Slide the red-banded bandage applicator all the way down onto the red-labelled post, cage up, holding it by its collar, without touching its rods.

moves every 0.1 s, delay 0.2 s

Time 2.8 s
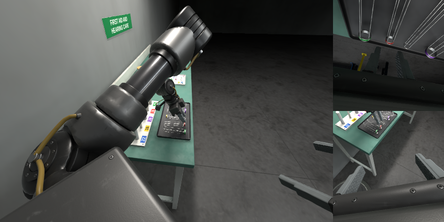C540 R571569287475561575582472550110e637529198 L523625380548587496508500600033e511519347

L500502500
L500508501
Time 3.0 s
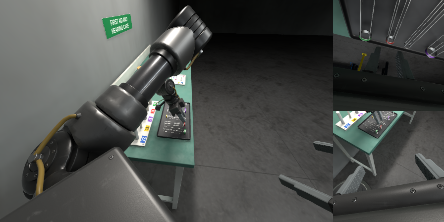C540 R571569287475561575582472550110e637529198 L523625379548587496508500600033e511519347

L500514501
L500517501
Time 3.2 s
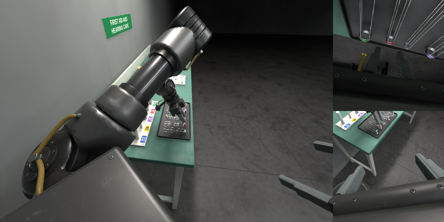C540 R571569287475561575582472550110e637529198 L523626380548587496507500600033e512521348

L500518500
L500516500
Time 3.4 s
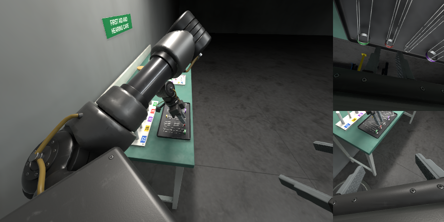C540 R571569287475561575582472550110e637529198 L523629380548587496508500600033e512523349

L500513499
L500510500
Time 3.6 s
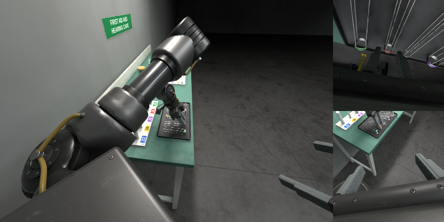C540 R571569287475561575582472550110e637529198 L523633380548587496508500600033e512526350

L500508500
hold
